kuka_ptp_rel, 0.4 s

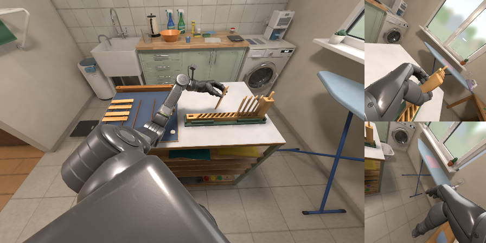R joints 3 81 46 119 89 -103 23, 317 -439 1193, 0 0 -100, 100 0 0, 96, tips 15 -12 123, 21 106 124, 4 106 125, -13 107 122, -28 104 102. L joints 29 30 13 79 86 -71 25, 561 315 1024, 13 -96 -26, -99 -15 6, 26, tips 16 -26 124, 24 -67 125, 6 -67 125, -10 -42 56, -22 -42 51. Torso joints 323. Base. Head 48 48. Camera 53 58 1412, 43 50 -75, 74 -67 -2

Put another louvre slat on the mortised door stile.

R: PTP_REL {A1 0.02, A2 0.00, A3 0.03, A4 0.05, A5 0.02, A6 -0.04, A7 0.05}
L: PTP_REL {A1 3.66, A2 -7.56, A3 -1.65, A4 -7.58, A5 3.11, A6 2.53, A7 -7.69}
L: GRIP(11.8)
